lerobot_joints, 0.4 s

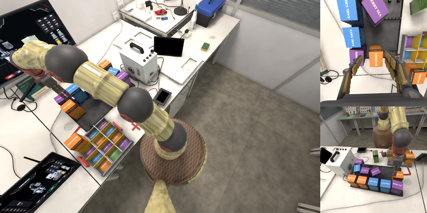R joints -6 40 18 58 1 64 -78, 775 86 248, -1 1 -100, -100 10 1, 74. Torso joints 234. Base. Camera 14 139 955, 23 -38 -89, -85 -53 1
{"j1.pos": -6.3, "j2.pos": 39.6, "j3.pos": 18.1, "j4.pos": 57.9, "j5.pos": 0.8, "j6.pos": 64.4, "j7.pos": -78.4, "grip.pos": 56, "t1.pos": 234.0, "forward.pos": 0.0, "left.pos": 0.0, "turn_left.pos": 0.0}

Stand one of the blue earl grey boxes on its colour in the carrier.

{"j1.pos": -1.3, "j2.pos": 55.6, "j3.pos": 10.6, "j4.pos": 41.3, "j5.pos": 0.4, "j6.pos": 71.9, "j7.pos": -83.1, "grip.pos": 56, "t1.pos": 234.0, "forward.pos": 0.0, "left.pos": -0.1, "turn_left.pos": 0.0}
